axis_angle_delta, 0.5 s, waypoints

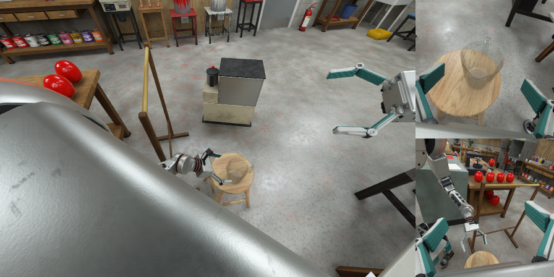R 533 -57 1131, -33 91 -24, 84 40 36, 144. L 467 159 640, 60 -53 -60, -67 -74 0, 144. Camera 108 40 1379, 51 32 -79, 53 -85 0

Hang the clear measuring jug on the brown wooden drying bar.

right position: 0.0 0.0 0.0; gripper: 14.4
left position: 7.3 -5.5 -8.1; rotation: 0.33 0.46 0.83 0.5
